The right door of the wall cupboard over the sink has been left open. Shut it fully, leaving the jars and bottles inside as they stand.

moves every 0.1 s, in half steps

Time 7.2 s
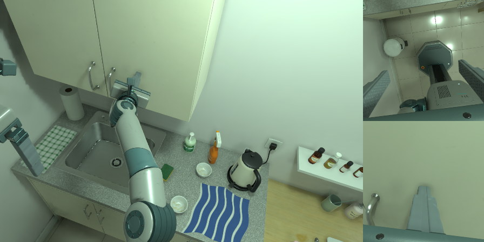C548 R470653444504517598595529491000e496648297 L416627320500600500596500471128e363602269

hold
hold
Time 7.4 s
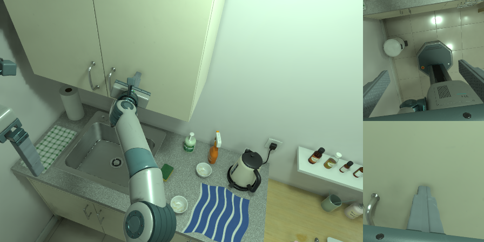C548 R470653444504517598595529491000e496648297 L416627320500600500596500471128e363602269

hold
hold
R502498491
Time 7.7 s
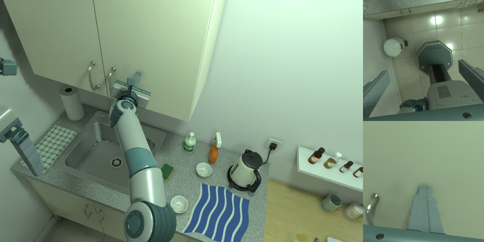C548 R470653444504517598595529491000e495648297 L416627320500600500596500471128e363602269

hold
hold
